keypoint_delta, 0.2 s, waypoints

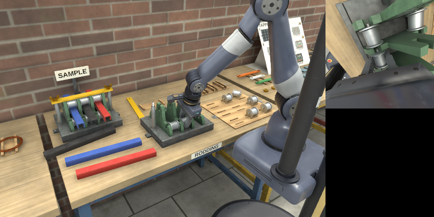R 93 575 896, -14 96 25, -47 -29 83, 33. Base. Camera 633, 0 50 87, 100 0 0

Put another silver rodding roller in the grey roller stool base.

R500502499484491528515510473 B500500500
